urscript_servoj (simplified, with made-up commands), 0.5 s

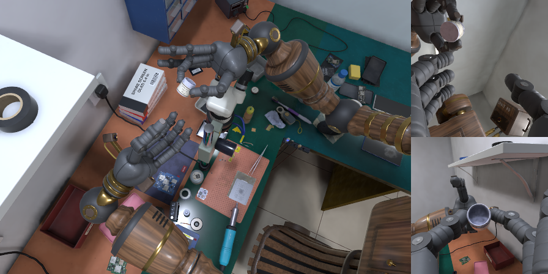R joints 28 24 101 107 -61 37, 630 -161 474, 39 90 16, 92 -40 2, 22, tips 0 -21 144, 23 83 144, 0 19 146, -23 89 140. L joints 52 -11 46 117 -100 102, 624 -62 471, -35 -78 51, 15 49 86, 62, tips 0 41 145, 23 -39 147, 0 -39 147, -23 -39 147. Torso joints 761. Camera 490 107 954, 12 -34 -93, -91 -42 4
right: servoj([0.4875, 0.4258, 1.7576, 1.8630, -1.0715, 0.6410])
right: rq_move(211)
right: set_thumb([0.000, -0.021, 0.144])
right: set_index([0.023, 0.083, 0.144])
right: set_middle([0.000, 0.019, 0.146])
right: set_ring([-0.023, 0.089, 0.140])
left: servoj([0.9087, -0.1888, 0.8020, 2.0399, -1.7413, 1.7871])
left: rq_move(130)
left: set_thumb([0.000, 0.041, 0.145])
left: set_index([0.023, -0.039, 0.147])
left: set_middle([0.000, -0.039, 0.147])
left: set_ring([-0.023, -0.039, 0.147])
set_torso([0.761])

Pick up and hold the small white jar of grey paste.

right: servoj([0.4269, 0.2890, 1.8778, 1.8400, -1.0074, 0.6073])
right: rq_move(241)
right: set_thumb([0.000, -0.013, 0.142])
right: set_index([0.023, 0.088, 0.140])
right: set_middle([0.000, 0.007, 0.142])
left: servoj([0.9110, -0.1901, 0.7986, 2.0371, -1.7426, 1.7848])
left: rq_move(129)
